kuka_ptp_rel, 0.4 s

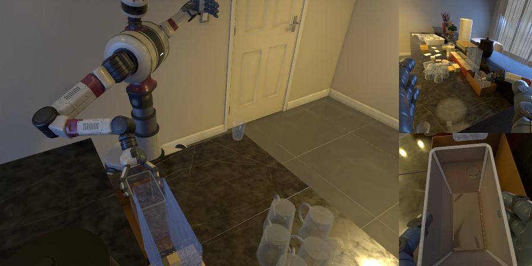R joints 125 130 55 132 30 72 -31, 325 -639 142, 48 -55 -69, -75 -66 0, 89, tips 0 -55 146, 23 52 147, 0 52 147, -23 58 148. L joints 127 75 98 135 -41 -26 82, 349 85 584, 30 -95 -7, -95 -30 4, 126, tips 0 76 145, 23 -74 147, 0 -74 147, -23 -74 147. Torso joints 263. Camera 696 -1258 873, -21 79 -58, 97 25 0

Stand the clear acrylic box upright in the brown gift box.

R: PTP_REL {A1 -0.04, A2 -0.03, A3 0.18, A4 0.32, A5 0.09, A6 0.33, A7 0.08}
R: GRIP(93.1)
R: SET_thumb({thumb_x 0.0, thumb_y -26.2, thumb_z 0.5})
R: SET_index({index_x 0.0, index_y 16.9, index_z -0.1})
R: SET_middle({middle_x 0.0, middle_y 19.0, middle_z 0.0})
R: SET_ring({ring_x 0.0, ring_y 6.0, ring_z -1.3})
L: PTP_REL {A1 -0.05, A2 0.05, A3 0.04, A4 -0.03, A5 0.09, A6 -0.04, A7 -0.11}
